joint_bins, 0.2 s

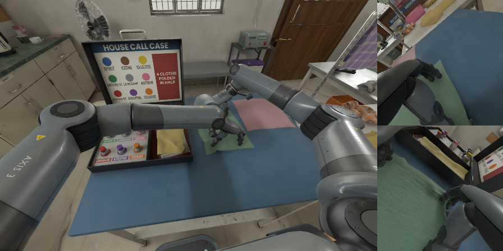R joints 59 58 -52 69 113 -77 -70, 635 -266 16, -1 0 -100, 6 100 0, 94, tips 17 -7 123, 29 107 122, 6 99 124, -13 40 66. L joints 88 15 -85 85 95 -40 -10, 457 -254 15, -1 -1 -100, 6 100 -1, 96, tips 17 15 121, 28 -100 124, 6 -106 123, -13 -40 67. Torso joints 544. Base. Head -11 46. Camera 128 -16 500, 68 -14 -72, -20 -98 0

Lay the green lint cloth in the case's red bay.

128 128 128 128 128 128 128 242 128 129 128 128 124 129 128 127 128 128 128 128 128 128 128 128 128 128 128 209 128 115 131 128 131 129 128 134 129 128 128 127 128 128 128 128 128 128
